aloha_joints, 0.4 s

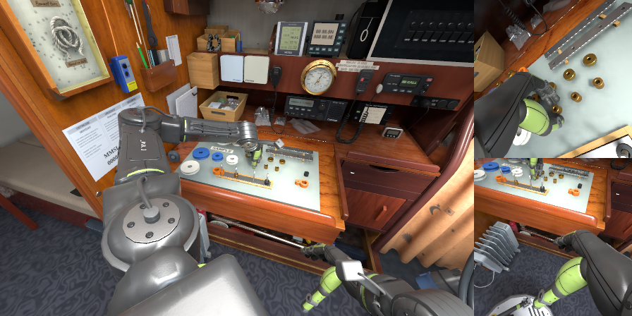R joints 23 -7 -44 119 -147 101 -145, 282 141 63, -42 30 -86, 73 67 -12, 96, tips 15 -12 123, 21 106 124, 4 106 125, -13 107 122, -28 104 102. L joints 83 88 -98 101 51 -57 69, 436 555 25, 0 0 -100, -75 -66 0, 25, tips 15 -27 124, 23 -66 126, 6 -67 125, -10 -40 66, -22 -39 60. Torso joints 350. Base. Head 59 38. Camera 65 78 530, 40 67 -62, 86 -51 0
[1.443, 1.544, -1.718, 1.756, 0.888, -0.987, 1.210, 0.26, 0.015, -0.027, 0.124, 0.023, -0.066, 0.126, 0.006, -0.067, 0.125, -0.010, -0.040, 0.066, -0.022, -0.039, 0.060, 0.409, -0.115, -0.768, 2.084, -2.557, 1.757, -2.535, 1.00, 0.015, -0.012, 0.123, 0.021, 0.106, 0.124, 0.004, 0.106, 0.125, -0.013, 0.107, 0.122, -0.028, 0.104, 0.102, 0.350, 0.000, 0.000, 0.000, 1.037, 0.672]

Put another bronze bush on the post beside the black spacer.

[1.444, 1.544, -1.717, 1.755, 0.889, -0.988, 1.210, 0.13, 0.015, -0.034, 0.124, 0.023, -0.058, 0.126, 0.006, -0.060, 0.125, -0.010, -0.040, 0.066, -0.021, -0.039, 0.060, 0.409, -0.115, -0.768, 2.084, -2.557, 1.757, -2.535, 1.00, 0.015, -0.012, 0.123, 0.021, 0.106, 0.124, 0.004, 0.106, 0.125, -0.013, 0.107, 0.122, -0.028, 0.104, 0.102, 0.350, 0.000, 0.000, 0.000, 1.037, 0.671]
